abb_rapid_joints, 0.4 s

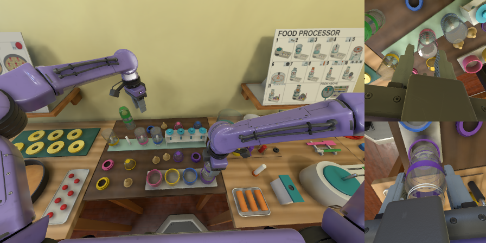R joints 144 36 43 137 -46 -66 2, 332 -132 144, 0 0 -100, 100 2 0, 57. L joints 127 26 51 74 -22 -98 20, 587 183 252, 0 0 -100, -70 -72 0, 34. Torso joints 785. Base. Camera 130 -4 641, 68 -2 -74, -4 -100 0
T_ROB_R: MoveAbsJ [144.2,35.8,42.6,137.3,-46.2,-65.9,2.3], vmax, fine, tool0;
T_ROB_R: g_MoveTo 57.4;
T_ROB_L: MoveAbsJ [127.3,25.7,50.7,74.3,-22.2,-98.3,19.9], vmax, fine, tool0;
T_ROB_L: g_MoveTo 34.1;
Set_torso [785.4];
Set_base [0.0,0.0,0.0];

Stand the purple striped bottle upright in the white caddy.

T_ROB_R: MoveAbsJ [138.2,32.6,40.3,137.3,-56.0,-59.7,5.5], vmax, fine, tool0;
T_ROB_R: g_MoveTo 52.5;
T_ROB_L: MoveAbsJ [127.2,25.6,50.7,74.3,-22.2,-98.2,19.8], vmax, fine, tool0;
